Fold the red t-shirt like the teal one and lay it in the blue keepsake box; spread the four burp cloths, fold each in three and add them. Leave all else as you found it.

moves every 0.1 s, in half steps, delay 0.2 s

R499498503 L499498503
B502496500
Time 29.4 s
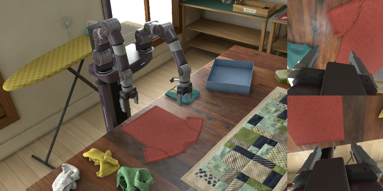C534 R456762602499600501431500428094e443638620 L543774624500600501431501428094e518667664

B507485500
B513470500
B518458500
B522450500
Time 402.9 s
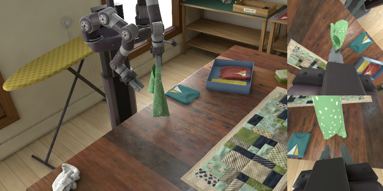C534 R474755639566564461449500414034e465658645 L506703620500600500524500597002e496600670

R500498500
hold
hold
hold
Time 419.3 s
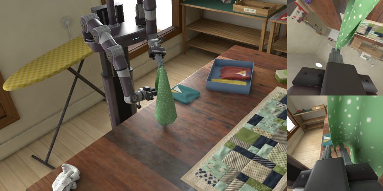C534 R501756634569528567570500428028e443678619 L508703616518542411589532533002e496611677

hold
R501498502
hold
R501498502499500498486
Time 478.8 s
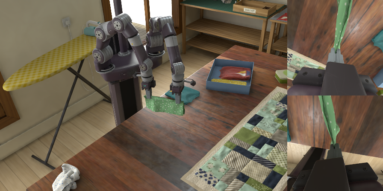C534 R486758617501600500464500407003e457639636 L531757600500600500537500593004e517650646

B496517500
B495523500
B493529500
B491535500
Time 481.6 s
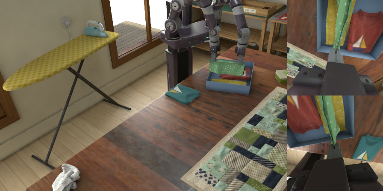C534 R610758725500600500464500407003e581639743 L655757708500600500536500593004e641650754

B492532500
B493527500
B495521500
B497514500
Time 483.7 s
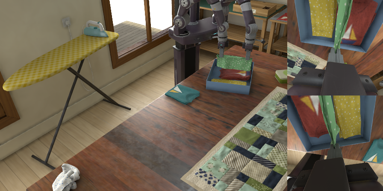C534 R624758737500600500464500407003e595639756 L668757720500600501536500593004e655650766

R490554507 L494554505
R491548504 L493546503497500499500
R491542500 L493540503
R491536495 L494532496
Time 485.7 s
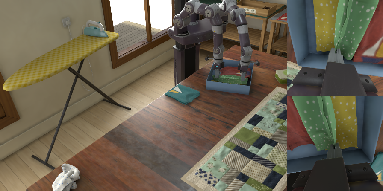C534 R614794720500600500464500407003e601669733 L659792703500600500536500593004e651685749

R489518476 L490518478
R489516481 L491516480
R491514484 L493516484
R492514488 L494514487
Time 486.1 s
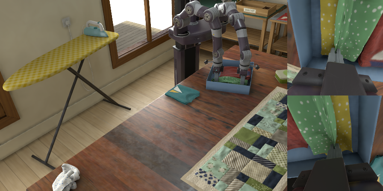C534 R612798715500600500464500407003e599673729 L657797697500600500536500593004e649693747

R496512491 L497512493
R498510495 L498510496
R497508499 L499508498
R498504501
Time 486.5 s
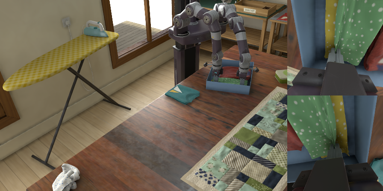C534 R611801712500600500464500407003e599676727 L656800695500600500536500593004e649698747

hold
hold
hold
hold
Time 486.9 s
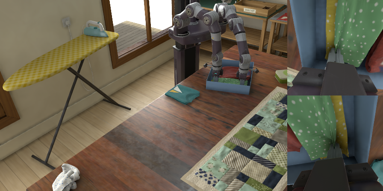C534 R611802712500600500464500407003e599677727 L656801694500600500536500593004e649699747

R498504501 L498502501
R498506501 L498504501
R497506499 L500504500
R497506497500502500511 L499504498500500500509
R498506495 L498502495
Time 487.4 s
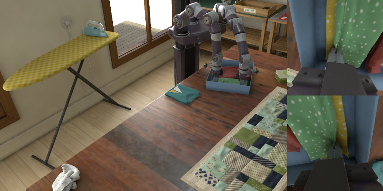C534 R611802712500600500464500407003e599677726 L656802694500600500536500593004e649700747

R496504491498500501505 L495500494500500500507
R496500491 L495500494
R497498493500500500504 L496502495500500500505
R497500493 L495500494
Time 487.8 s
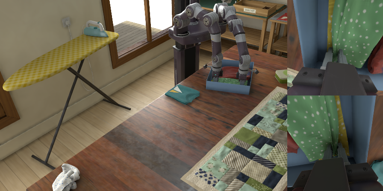C534 R610803710500600500464500407019e598678726 L655802693500600500536500593019e648701747

R498500495499500498506 L496500495500500500505
R498498495 L497502497
R498498496498500501505 L497500497500500500505
R498500496 L497500497
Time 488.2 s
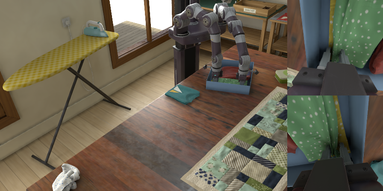C534 R610803709500600500464501407029e597678725 L655802691501600500536500593029e648703746

R499498498 L497498499
R499486498 L498486501
R497474499 L498474501
R498466501 L498466501
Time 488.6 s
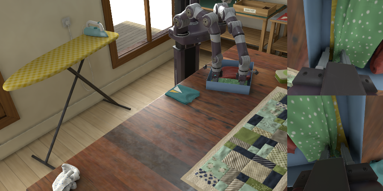C534 R610802708500600500464500407034e597678725 L654801690501600500536499593034e647703746

R499464503 L499464503
R500464504 L500464504
R502468504 L502468505
R502478504 L502478504
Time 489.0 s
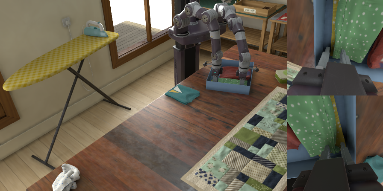C534 R609795708500600500464500407034e596671726 L654794690500600500536500593034e647696746

hold
hold
hold
R502456505 L500454504
R503416512 L500414511
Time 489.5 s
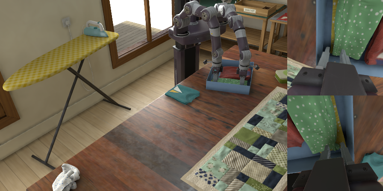C534 R610793708500600500464500407034e595669727 L654792691500600500536500593034e647694746

R506406517 L499404518
R504422518500498500503 L499420522500498500503
R503442516500490500500 L500442524501490502500
R501458513503480501504 L501458526501480502500
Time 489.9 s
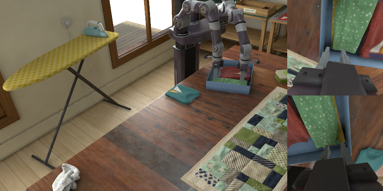C534 R611778710500600499464499407034e592655734 L654777693501600500536500593034e647677749

R500468515503474501500 L499468531503476501500
R498470516500474500503 L498468536500474500505
R496472520500474500500 L500472544500474500500
R495474522500474500503 L501472550500474500503
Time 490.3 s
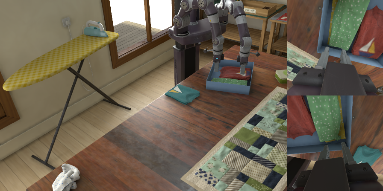C534 R611770713500600500477500403043e590648738 L654768698500600500523500597042e647667753

R495476522500474500500 L499474555502474499500
R492478521500474500500 L498476558503474501503
R490480522500476500500 L500478564503474501500
R489482525501476502505 L500480568500474500503
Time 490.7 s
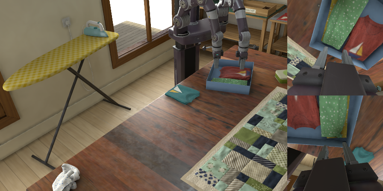C534 R610765716500600500494500400046e589645741 L654764707500600499506501600045e647659758

R489482525501474502500 L499482575500476500500
R487484525500474500503 L498484580502476499503
R484486527500474500500 L498486584503474501500
R484488527500474500503 L498488589503474501503
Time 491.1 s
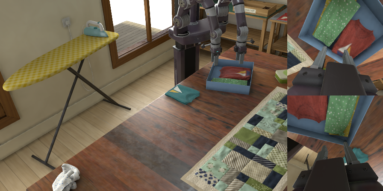C534 R607761721500600500515500401054e586640745 L654759723500600499485501599054e647647768

R482490528500474500500 L499490595502474499500
R480494529500476500503 L498492599502474499500
R478496530498476501500 L498494604500474500500
R479496527498476501500 L497496600501476502500
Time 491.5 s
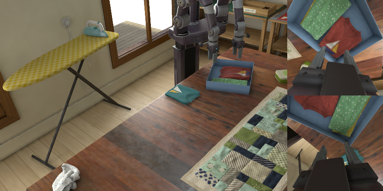C534 R604759727500600500533500406060e583637749 L653757742500600499467501594057e647640778

R486496517500484500500 L499498566503486501500
R494498507 L499498527502496499503
L499500503502500499500
L499500498
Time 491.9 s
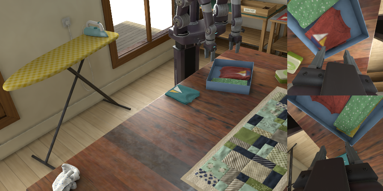C534 R600758731500600500546499411060e582636751 L653757758500600499454501589058e647636785

hold
hold
hold
B501499500
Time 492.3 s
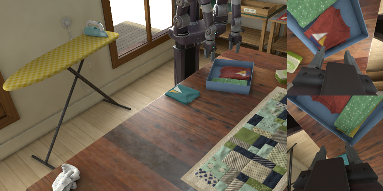C534 R601758731500600500546500411060e582636751 L653757758500600500454500589060e647636785

B502497499
B504493498
B506489496
B509485495
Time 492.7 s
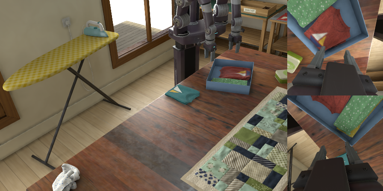C534 R600758730500600500546500411060e581636749 L653757757500600500454500589060e646636784

B511481494
B514477494
B516473492
B517470491
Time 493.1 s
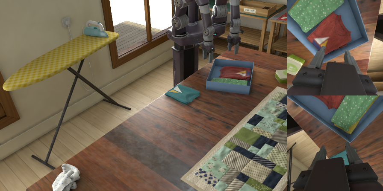C534 R595758723500600500544500410060e575636742 L647757750500600500456500590060e641636775

B519467490
B521464489
B524460488
R498500501 B525456487
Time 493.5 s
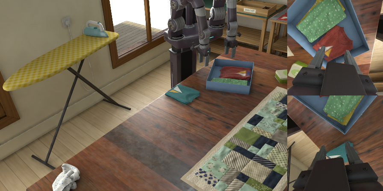C534 R584758711500600500542500409060e565636729 L637757735500600500458500591060e631636760

B527453486
B528451486
B530449485
B531446484
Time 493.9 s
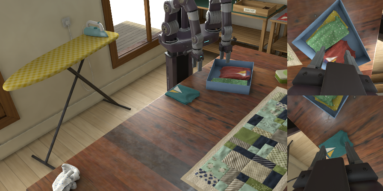C534 R570758695500600500539500408060e553636717 L625757718500600500461500592060e621636746

B533443483
B533441482
B535439482
B536438482
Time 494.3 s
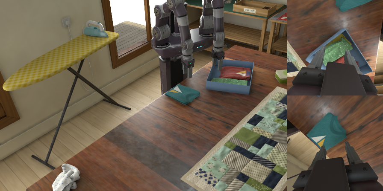C534 R548758672500600500534500406060e529636691 L603757692500600500466500594060e598636716

B537436481
B537435480
B538434480
B538434480
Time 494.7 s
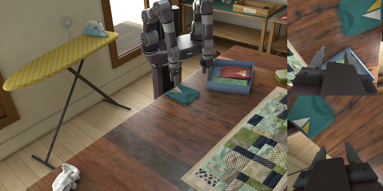C534 R523758649500600500529500404060e505636669 L579757666500600500471500596060e575636690

B538433480
B538432480
B539431480
B539432480
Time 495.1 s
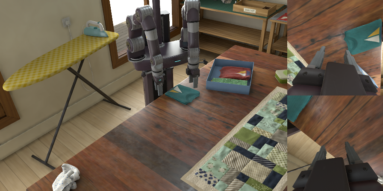C534 R499758629500600500524500403060e485636653 L556757643500600500476500597060e556636671

B539433480
B538433480
B538434480
B537434480
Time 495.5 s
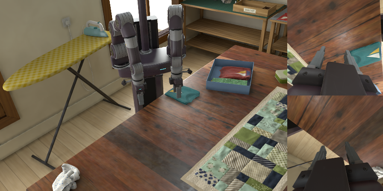C534 R466758605500600500517500401060e451636627 L524757615500600500483500599060e523636640

B537435481
B536437481
B535439482
B534441482
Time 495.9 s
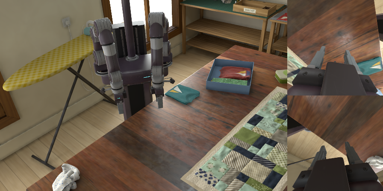C534 R436758586500600500511500401060e423636609 L495757593500600500489500599060e495636618

B533443483
B532445483
B530448485
B528450485
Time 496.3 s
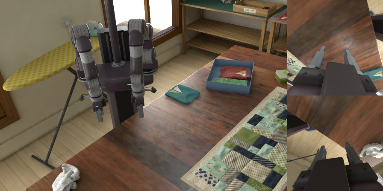C534 R412758572500600500507500400060e403636598 L471757576500600500493500600060e476636604

B527453486
B525456487
B524460488
B522463489
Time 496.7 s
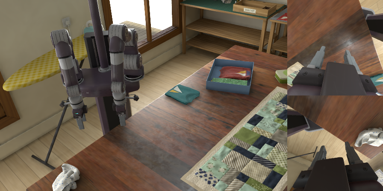C534 R385758559500600500502500400060e375636584 L444757560500600500498500600060e449636586

B520466490
B518469491
B516473492
B513477493
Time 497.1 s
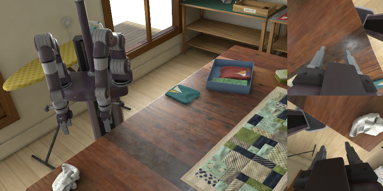C534 R368758550500600500499500400060e359636576 L427757550500600500501500600060e432636576

B511480494
B509484495
B507488496
B505492497
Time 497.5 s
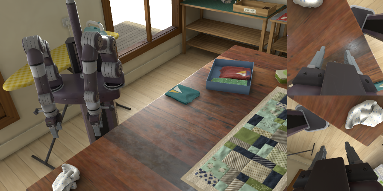C534 R357758546500600500497500400060e351636573 L416757544500600500503500600060e425636571

hold
hold
hold
hold
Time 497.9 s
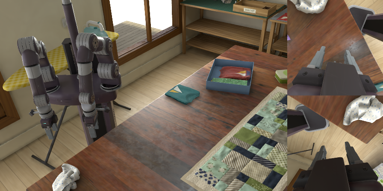C534 R353758544500600500496500400060e347636571 L412757542500600500504500600060e420636569

hold
hold
L487514475
L474528448
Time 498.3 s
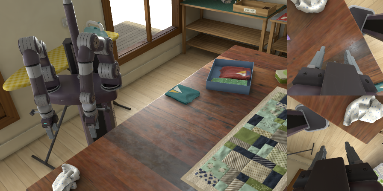C534 R354758545500600500496500400060e347636571 L412757542500600500504500600060e420636569

L469536435
L468536433500500500497
L469536435
L470536437
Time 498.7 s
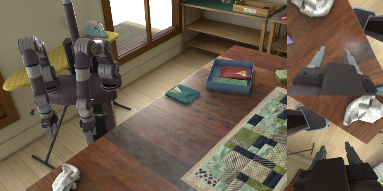C534 R353758544500600500496500400060e347636571 L407763532500600501504499600060e416645559

L469534435
L469534435
L469534435
L468536433498498501500
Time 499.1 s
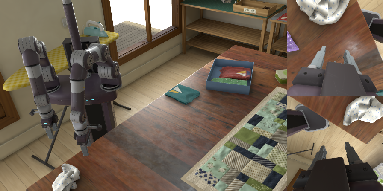C534 R353758544500600500496500400060e347636571 L401771518501600501504499600057e412655549

L468536433
L469536435
L471536434
L472532438
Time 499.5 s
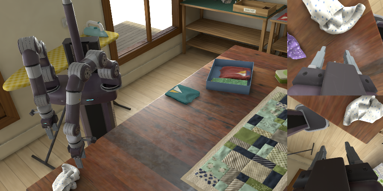C534 R353758544500600500496500400060e347636571 L395778504501600501503499600057e408668542

L482520460
hold
hold
hold
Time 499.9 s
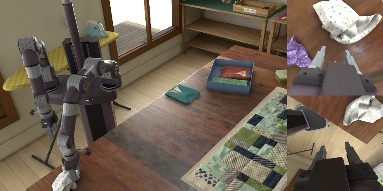C534 R353758544500600500496500400060e347636571 L390784493501600501503499600057e406677538

L497498499503488507496
L494500496509476511493
L496500495513472514500
L494498496513470514497
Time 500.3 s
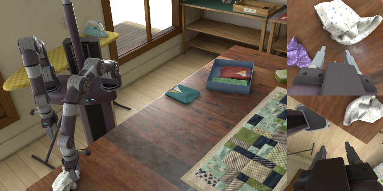C534 R353758545500600500496500400060e347636571 L390784493497600502497498600050e408678537

L495500498513470514500
L493500499513470514500
L495500498513472514500
L494500496513470514495
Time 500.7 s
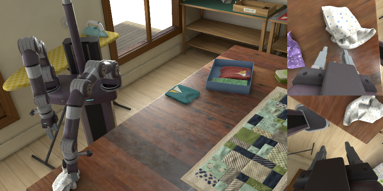C534 R353758544500600500496500400060e347636571 L388784492486599510477487596047e411681535

L492500497511470515500
L493502499511470515497
L493502499512472512500
L494502496512472512497
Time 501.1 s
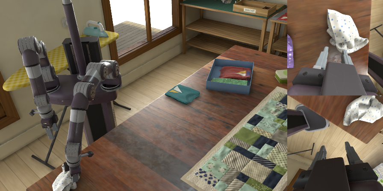C534 R353758544500600500496500400060e347636571 L387785491474595515459475588039e414685533

L494502496513470514500
L493502499513470514497
L493502499513472514500
L492502497511472515500
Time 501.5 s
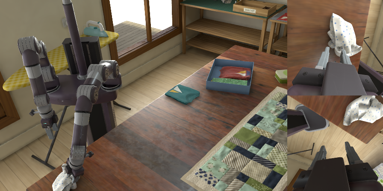C534 R353758544500600500496500400060e347636571 L385786490462591517444463574033e418688531

L492502497511470515500
L495504498512470512495
L495504498513470514500
L495504498510474513500
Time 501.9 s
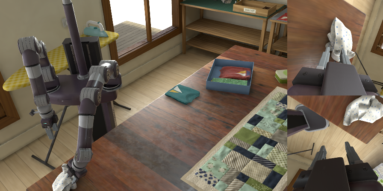C534 R353758544500600500496500400060e347636571 L383786489449585515434451557028e421691531

L494508501506484508500
L493514503
L491520504
L489522505500500500500
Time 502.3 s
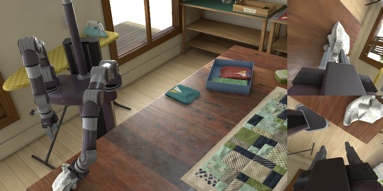C534 R354758544500600500496500400060e347636571 L382788489441580512430443543028e422694530

L487526510
L487526510
L493516508
hold
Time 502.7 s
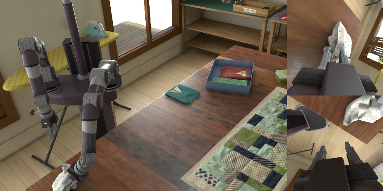C534 R353758544500600500496500400060e347636571 L379794490441580512430443543028e421699531

L501498502
hold
hold
L495504504
L491508504
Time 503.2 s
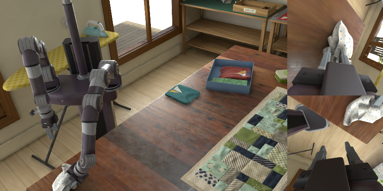C534 R353758544500600500496500400060e347636571 L379795490441580512430443543028e420700531

L489506505
L489502505500500500497
L487500510500500500508
L483500512
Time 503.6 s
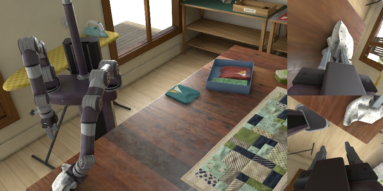C534 R353758544500600500496500400060e347636571 L377797491442580512430443543025e419701531

L485498511
L489498509500500500492
hold
L501500502500500500490
